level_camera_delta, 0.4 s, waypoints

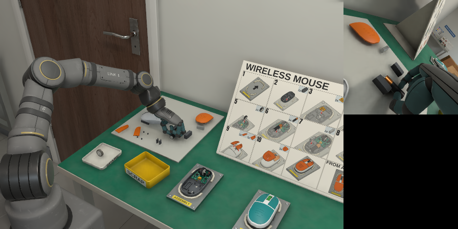R -11 746 988, 0 100 0, 89 0 -46, 4, tips 15 26 90, 16 48 92, 6 37 55. Base. Camera 756, -1 55 83, 100 2 0

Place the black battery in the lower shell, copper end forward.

R503452482500499500496t500504498i500497498m500501499 B500500500
